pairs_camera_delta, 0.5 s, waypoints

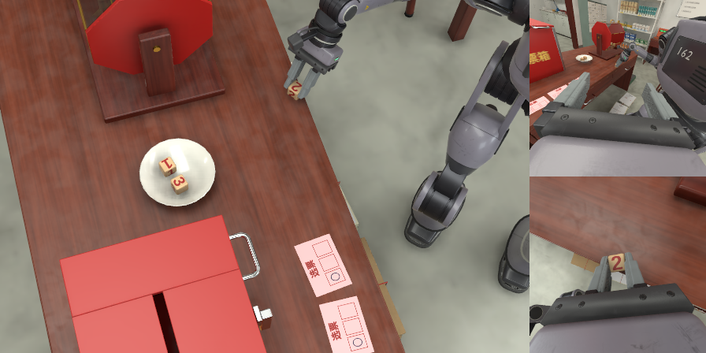R 69 -189 1691, -37 71 60, -77 -60 24, 27. L 568 121 1258, -74 -56 38, 67 -63 39, 94. Camera 2222, 4 -43 -90

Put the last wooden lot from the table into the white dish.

R: position x=+0 y=-10 z=-23 grip=-10
